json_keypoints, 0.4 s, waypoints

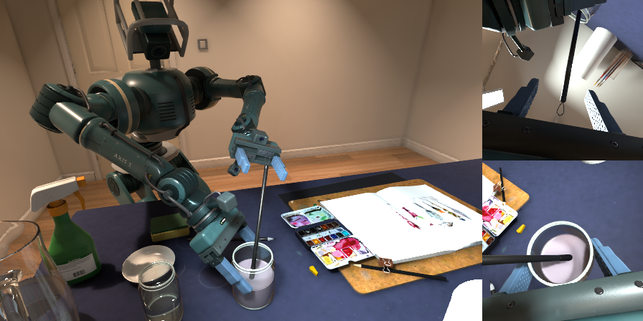R 668 -371 814, 69 13 -71, 17 -98 -1, 82. L 631 -263 964, 69 -72 -9, 66 67 -33, 72. Camera 884 -707 1207, -53 75 -40, 83 56 -4
{"right": {"points": [585.1, -387.2, 898.9, 659.5, -321.4, 814.7, 677.3, -421.3, 813.4]}, "left": {"points": [548.1, -176.7, 974.7, 660.8, -232.3, 948.6, 600.3, -293.9, 979.3]}}

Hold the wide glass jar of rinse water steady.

{"right": {"points": [585.1, -387.0, 898.8, 657.1, -307.4, 814.8, 679.7, -434.9, 813.1]}, "left": {"points": [506.1, -131.5, 1000.4, 631.5, -174.4, 968.0, 545.6, -261.7, 1011.5]}}
